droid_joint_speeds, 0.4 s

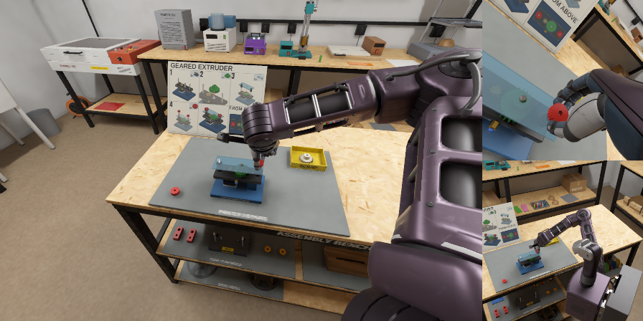R joints 129 52 -131 123 69 -80 111, 471 -240 130, -1 1 -100, 76 -64 -1, 21, tips 13 23 104, 21 56 105, 5 56 105, -8 36 47, -18 35 43. Torso joints 604. Base. Head -24 42. Camera 127 -37 492, 68 -30 -67, -40 -92 0

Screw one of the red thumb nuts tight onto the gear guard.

[0.25, -0.68, -0.55, -0.35, 0.75, 0.08, 0.95, 0.90, -0.005, -0.049, 0.015, 0.005, 0.029, 0.008, -0.002, 0.024, 0.009, 0.000, 0.000, 0.000, 0.000, 0.000, 0.000, 0.001, 0.000, 0.000, 0.000, 0.00, 0.00]
